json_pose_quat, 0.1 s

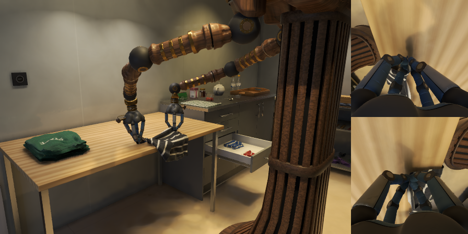R 755 -35 847, -7 9 -99, -70 70 11, 1, tips 0 -11 175, 11 0 174, 2 9 174, -10 -2 174. L 753 298 848, -7 -9 -99, 70 70 -11, 0, tips 0 6 182, 12 -3 175, 5 -12 183, -9 -3 181. Base. Camera -445 1186 1319, 68 -70 -22, -72 -70 0
{"right": {"position": [0.755, -0.035, 0.847], "rotation": [0.013, 0.383, -0.922, -0.054], "gripper": 0.001, "thumb": [0.000, -0.011, 0.175], "index": [0.011, 0.000, 0.174], "middle": [0.002, 0.009, 0.174], "ring": [-0.010, -0.002, 0.174]}, "left": {"position": [0.753, 0.298, 0.848], "rotation": [0.015, -0.381, -0.923, 0.054], "gripper": 0.000, "thumb": [0.000, 0.006, 0.182], "index": [0.012, -0.003, 0.175], "middle": [0.005, -0.012, 0.183], "ring": [-0.009, -0.003, 0.181]}, "base": [0.000, 0.000, 0.000]}

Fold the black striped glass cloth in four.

{"right": {"position": [0.754, -0.036, 0.848], "rotation": [0.014, 0.383, -0.922, -0.054], "gripper": 0.000, "thumb": [0.000, 0.011, 0.158], "index": [-0.021, 0.000, 0.148], "middle": [0.000, -0.024, 0.146], "ring": [0.022, 0.000, 0.147]}, "left": {"position": [0.752, 0.298, 0.848], "rotation": [0.016, -0.381, -0.923, 0.054], "thumb": [0.000, -0.033, 0.154], "index": [-0.023, 0.000, 0.146], "middle": [0.000, 0.043, 0.137], "ring": [0.039, 0.000, 0.137]}, "base": [0.006, 0.000, 0.000]}
